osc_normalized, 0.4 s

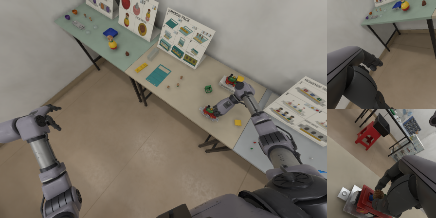R 348 -459 73, 17 17 -97, -38 92 10, 5, tips 15 32 125, 22 59 126, 5 44 70, -11 41 62, -27 38 57. L 593 425 250, 0 0 -100, -100 0 0, 96, tips 15 12 123, 26 -105 124, 5 -106 125, -16 -106 122, -40 -102 103. Base. Camera 212 -20 882, 34 -13 -93, -36 -93 0

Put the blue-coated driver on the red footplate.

[0.000, 0.000, 0.000, 0.000, 0.000, 0.000, 0.89, -0.009, -0.026, 0.002, 0.000, 0.030, 0.006, 0.000, 0.000, 0.000, 0.000, 0.000, 0.000, 0.000, 0.000, 0.000, 0.000, 0.000, 0.000, 0.000, 0.000, 0.000, -1.00, 0.000, 0.000, 0.000, 0.000, 0.000, 0.000, 0.000, 0.000, 0.000, 0.000, 0.000, 0.000, 0.000, 0.000, 0.000, 0.000, 0.000, 0.000]
